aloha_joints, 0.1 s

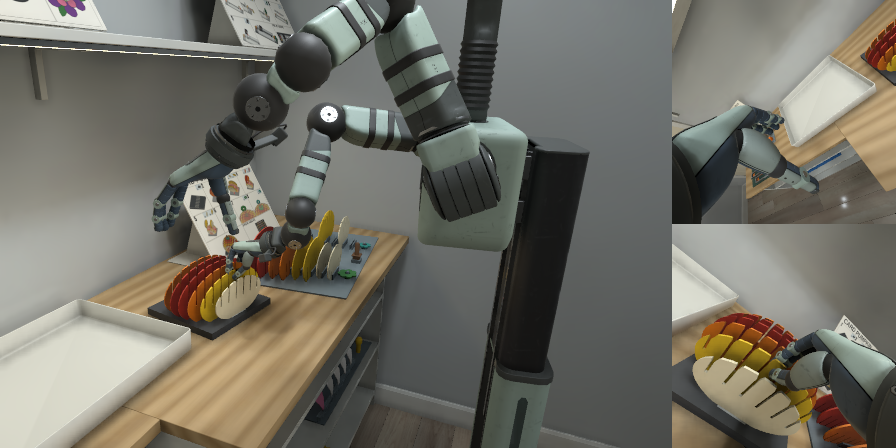R joints 102 -12 36 94 63 44 48, 557 -49 119, 40 6 -91, 87 -34 36, 1, tips 12 33 104, 20 46 106, 6 46 106, -8 36 47. L joints 154 -13 -58 122 -55 -10 -14, 440 351 385, 0 0 -100, -100 0 0, 81, tips 13 10 103, 18 -89 104, 3 -89 105, -11 -90 102. Torso joints 817. Base. Camera 142 951 607, 16 -94 -31, -98 -18 4
[2.693, -0.224, -1.006, 2.127, -0.957, -0.174, -0.253, 1.00, 0.013, 0.010, 0.103, 0.018, -0.089, 0.104, 0.003, -0.089, 0.105, -0.011, -0.090, 0.102, 1.784, -0.203, 0.624, 1.645, 1.098, 0.771, 0.836, 0.01, 0.012, 0.033, 0.104, 0.020, 0.046, 0.106, 0.006, 0.046, 0.106, -0.008, 0.036, 0.047, 0.817, 0.000, 0.000, 0.000]

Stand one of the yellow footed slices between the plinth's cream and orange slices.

[2.693, -0.224, -1.006, 2.128, -0.958, -0.174, -0.253, 1.00, 0.013, 0.010, 0.103, 0.018, -0.089, 0.104, 0.003, -0.089, 0.105, -0.011, -0.090, 0.102, 1.783, -0.204, 0.625, 1.645, 1.101, 0.771, 0.839, 0.02, 0.012, 0.032, 0.104, 0.020, 0.047, 0.106, 0.006, 0.047, 0.105, -0.008, 0.035, 0.047, 0.817, 0.000, 0.000, 0.000]
